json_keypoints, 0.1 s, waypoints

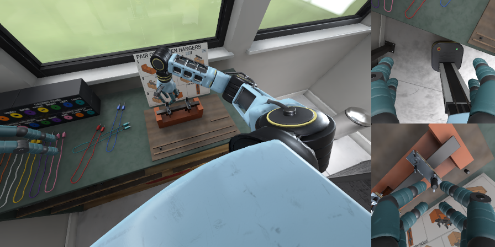R 522 -233 140, 1 0 -100, 85 52 1, 19, tips 18 -17 131, 19 18 131, -19 17 131, -19 -16 131. L 361 199 379, 0 0 -100, 0 -100 0, 112, tips 19 66 131, 19 -66 131, -19 -66 131, -19 66 131. Base. Head -36 58. Camera 109 -40 629, 42 -31 -85, -59 -81 0
{"right": {"points": [520.6, -232.3, 260.4, 505.4, -242.8, 140.3, 538.3, -222.8, 140.5], "thumb": [18.4, -17.0, 130.7], "index": [18.6, 17.7, 130.7], "middle": [-18.6, 16.6, 130.8], "ring": [-18.6, -16.4, 130.6]}, "left": {"points": [361.1, 199.2, 499.4, 360.9, 133.2, 379.4, 360.8, 264.9, 379.3], "thumb": [18.5, 66.1, 131.0], "index": [18.6, -66.1, 131.1], "middle": [-18.6, -66.1, 131.1], "ring": [-18.6, 66.1, 131.0]}, "base": [0.0, 0.0, 0.000], "head": [-0.632, 1.019]}

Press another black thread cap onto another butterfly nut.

{"right": {"points": [522.5, -232.3, 270.9, 505.5, -242.9, 151.1, 538.6, -222.8, 150.8], "thumb": [18.4, -17.7, 130.4], "index": [18.6, 18.4, 130.4], "middle": [-18.6, 16.1, 130.6], "ring": [-18.6, -15.8, 130.6]}, "left": {"points": [360.7, 199.5, 499.3, 360.6, 133.6, 379.3, 360.5, 265.3, 379.2]}, "base": [-0.1, -0.2, 0.000], "head": [-0.629, 1.019]}
